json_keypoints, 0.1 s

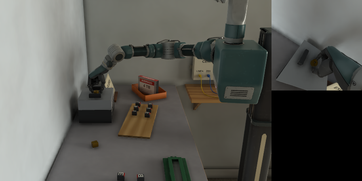R 669 -181 144, 0 -1 -100, 100 8 0, 15, tips 16 26 124, 15 69 125, 7 44 63, -10 41 56, -22 42 51. Base. Camera 272 1169 690, 13 -92 -37, -99 -14 -1
{"arm": {"points": [669.4, -179.5, 263.8, 652.0, -182.6, 143.8, 687.0, -179.7, 143.8], "thumb": [16.2, 26.2, 124.4], "index": [15.3, 68.8, 125.3], "middle": [6.7, 44.1, 63.1], "ring": [-10.0, 41.4, 56.0], "little": [-21.9, 41.7, 50.7]}, "base": [0.0, 0.0, 0.000]}

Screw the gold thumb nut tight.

{"arm": {"points": [664.5, -168.2, 263.4, 653.0, -189.3, 144.1, 688.9, -169.7, 144.2], "thumb": [15.2, 21.2, 124.4], "index": [15.3, 72.8, 125.3], "middle": [6.7, 43.1, 68.0], "ring": [-10.0, 41.4, 58.0], "little": [-21.9, 40.7, 54.7]}}
